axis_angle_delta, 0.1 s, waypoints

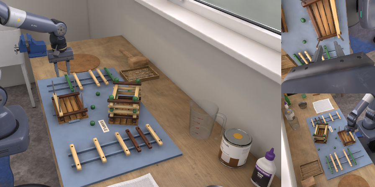R 380 134 177, 0 0 -100, -100 0 0, 40. Base. Camera 237 -1071 794, 36 77 -53, 91 -41 2

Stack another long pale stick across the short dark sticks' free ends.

position: 5.0 8.1 0.2; rotation: 0.89 0.45 -0.02 0.6
base: 0.0 -0.1 0.1
